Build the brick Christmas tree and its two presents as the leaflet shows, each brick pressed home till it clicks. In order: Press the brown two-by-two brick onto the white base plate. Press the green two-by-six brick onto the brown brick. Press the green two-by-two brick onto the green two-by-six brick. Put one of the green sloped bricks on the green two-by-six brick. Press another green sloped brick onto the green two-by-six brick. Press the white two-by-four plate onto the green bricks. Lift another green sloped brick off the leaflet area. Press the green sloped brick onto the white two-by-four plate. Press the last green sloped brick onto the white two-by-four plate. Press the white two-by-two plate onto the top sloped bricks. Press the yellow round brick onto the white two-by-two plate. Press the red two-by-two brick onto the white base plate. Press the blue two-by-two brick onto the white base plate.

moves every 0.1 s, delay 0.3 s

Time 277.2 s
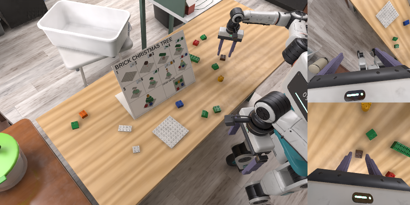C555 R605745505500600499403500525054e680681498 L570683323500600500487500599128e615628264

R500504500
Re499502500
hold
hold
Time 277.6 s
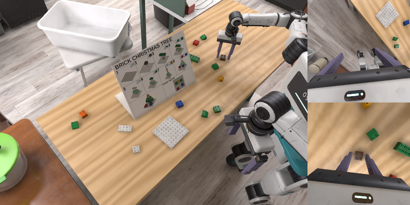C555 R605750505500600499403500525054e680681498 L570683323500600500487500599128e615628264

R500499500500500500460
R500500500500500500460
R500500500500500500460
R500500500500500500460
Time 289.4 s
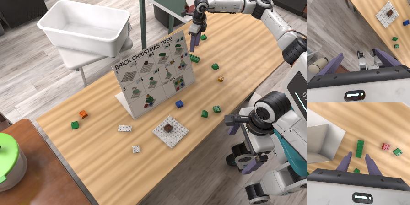C555 R558732504501600499551501586054e632667503 L570683323500600500487500599128e615628264

hold
R500500500
hold
hold
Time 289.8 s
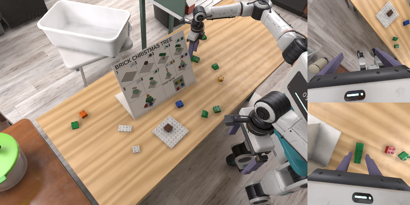C555 R557743505500600500552500586054e632667503 L570683323500600500487500599128e615628264

R500506499
R499512499
R499516499
R500515500
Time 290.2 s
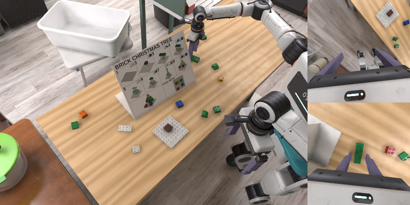C555 R557743505500600500552500586054e632668503 L570683323500600500487500599128e615628264

R500511500
R500508500
hold
hold
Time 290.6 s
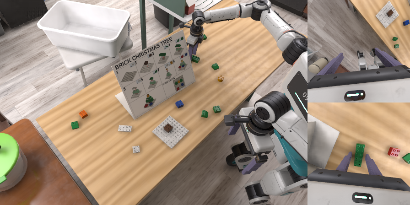C555 R557749505500600500552500586054e631668503 L570683323500600500487500599128e615628264

hold
R500500500500500500460
R500500500500500500460
R500500500500500500460
hold
R500500500500500500460
R500500500500500500469
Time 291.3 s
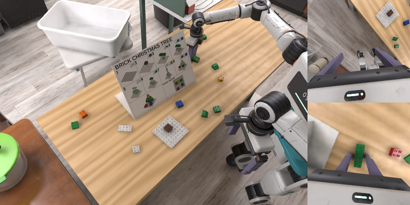C555 R557751505500600500552500586054e630668503 L570683323500600500487500599128e615628264

hold
hold
R500494500
R500483500
R500469500
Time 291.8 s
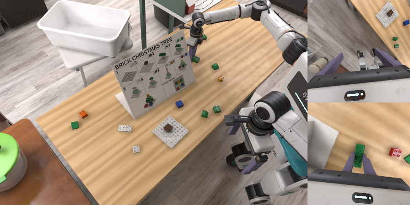C555 R557751505500600500552500586030e630668503 L570683323500600500487500599128e615628264

R500456499
R505453492500498500500
R513459480500495499500
R521470468500493499500
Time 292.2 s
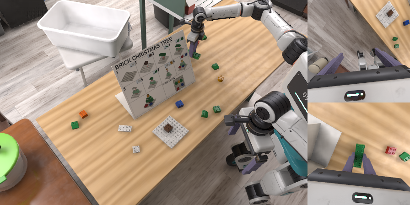C555 R557738505499600500552500586030e632667503 L570683323500600500487500599128e615628264

R525480458499490499500
R525489452499489499500
R523494449499488499500
R520497447499487499500
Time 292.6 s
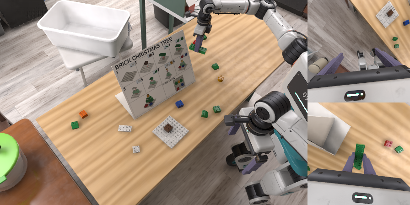C555 R563725495499600501545500589030e637668504 L570683323500600500487500599128e615628264

R516499445499486499500
R512501444499485499500
R509502443499485499500
R504503443499485499500
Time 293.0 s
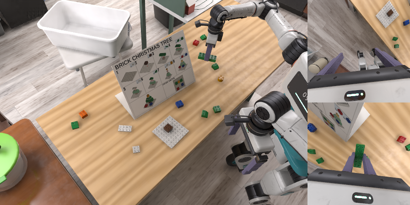C555 R573722470499600501525499597030e639668504 L570683323500600500487500599128e615628264

R500505443499484499500e462484488
R494506444499483499500
R489506445499484500500
R485508446499484500500
